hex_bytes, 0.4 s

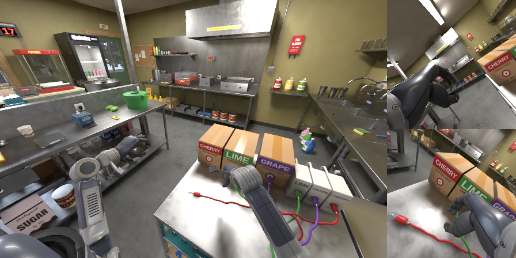R 148 514 416, -14 98 15, 23 -11 97, 29, tips 15 25 124, 24 69 126, 6 69 126, -10 40 66, -21 39 59. L -228 381 489, 34 70 62, -33 71 -62, 29, tips 15 -25 125, 24 -69 126, 7 -69 125, -10 -40 66, -22 -39 59. Base. Camera 638, 0 49 87, 100 0 0

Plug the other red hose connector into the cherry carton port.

A0B63CA968B4927867B26800800800800800800800800800800800800800800800800800800800800800B15800800800800800800800800800800800800800800800800800800
